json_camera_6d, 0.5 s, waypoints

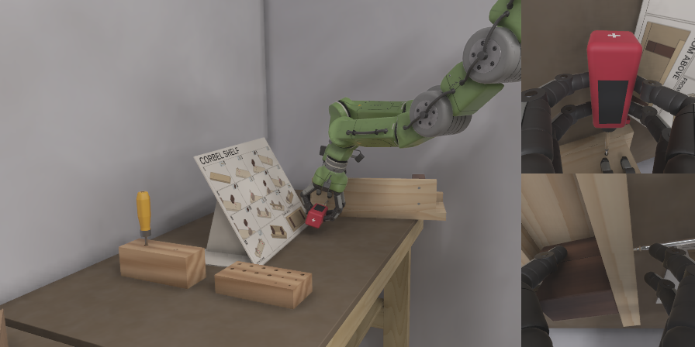R 225 50 1589, -13 96 26, -45 18 -88, 89, tips 18 -52 147, 18 52 147, -18 52 147, -18 -68 142. L 168 114 1407, -23 87 43, -91 -35 21, 34, tips 16 28 142, 18 -22 141, -18 -22 140, -18 28 143. Base. Camera 420, -4 -98 -17
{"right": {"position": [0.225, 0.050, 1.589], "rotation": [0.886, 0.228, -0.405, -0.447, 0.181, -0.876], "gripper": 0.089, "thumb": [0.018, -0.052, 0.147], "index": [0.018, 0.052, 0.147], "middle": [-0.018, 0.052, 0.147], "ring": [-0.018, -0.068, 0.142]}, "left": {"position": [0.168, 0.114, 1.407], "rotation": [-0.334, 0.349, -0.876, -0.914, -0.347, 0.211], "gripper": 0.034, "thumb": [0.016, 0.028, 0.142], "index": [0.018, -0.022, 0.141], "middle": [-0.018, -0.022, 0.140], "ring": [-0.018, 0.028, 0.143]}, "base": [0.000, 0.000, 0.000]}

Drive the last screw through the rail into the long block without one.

{"right": {"position": [0.224, 0.060, 1.580], "rotation": [0.890, 0.215, -0.403, -0.441, 0.177, -0.880], "gripper": 0.088, "thumb": [0.018, -0.052, 0.147], "index": [0.018, 0.053, 0.147], "middle": [-0.018, 0.052, 0.147], "ring": [-0.018, -0.015, 0.144]}, "left": {"position": [0.171, 0.108, 1.417], "rotation": [-0.348, 0.353, -0.869, -0.908, -0.357, 0.218], "gripper": 0.019, "thumb": [0.018, -0.025, 0.108], "index": [0.018, 0.037, 0.090], "middle": [-0.018, 0.036, 0.094], "ring": [-0.018, -0.038, 0.085]}, "base": [0.000, 0.000, 0.000]}
